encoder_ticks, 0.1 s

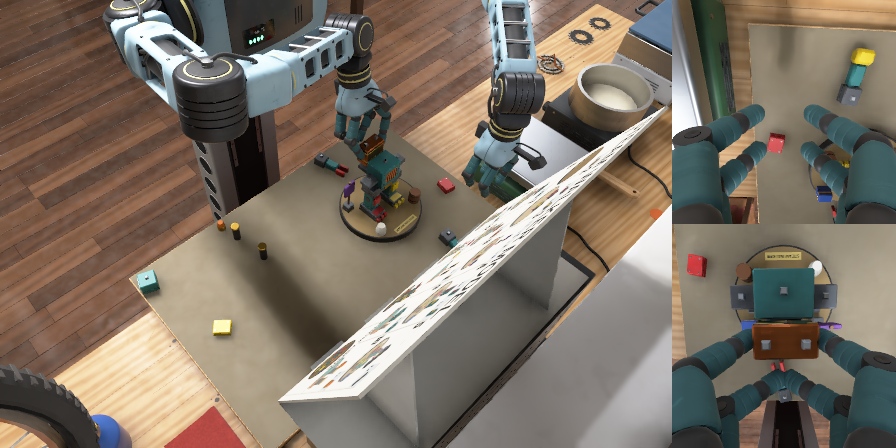R joints 102 13 -100 119 -98 82 15, 353 26 1033, 26 1 -97, 3 -100 0, 41, tips 19 -27 130, 19 30 131, -19 5 124, -19 -5 125. L joints 94 32 -104 77 -84 79 -44, 554 170 985, 0 0 -100, 3 -100 0, 31, tips 19 24 131, 19 -24 131, -19 -23 131, -19 23 131. Torso joints 765. Base. Camera 853 -526 1796, -42 40 -81, 67 74 2
3214,2197,908,3405,937,2976,2219,41,19,-27,130,19,30,131,-19,5,124,-19,-5,125,3114,2415,865,2930,1089,2946,1551,31,19,24,131,19,-24,131,-19,-23,131,-19,23,131,765,0,0,2048

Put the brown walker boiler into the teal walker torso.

3212,2198,906,3407,933,2973,2220,26,18,3,118,20,-14,109,-19,-11,114,-19,11,115,3114,2414,865,2929,1089,2946,1550,31,19,24,131,19,-23,131,-19,-23,131,-19,23,131,766,0,0,2048
